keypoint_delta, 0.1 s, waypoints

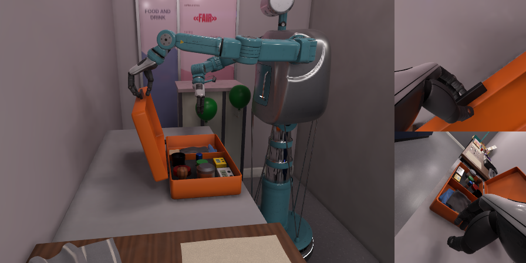R 18 372 1473, 0 100 0, -4 0 -100, 26, tips 15 26 124, 21 68 126, 4 67 125. L -213 207 1094, -2 99 14, 99 0 14, 20, tips 15 -23 125, 21 -60 125, 4 -56 127. Base. Camera 1340, 0 31 95, 100 0 0

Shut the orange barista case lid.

R500500501500500504501500495t500499500i500500500m500500500 L500500500496501500505501501t500498500i500505500m500500498 B500500500
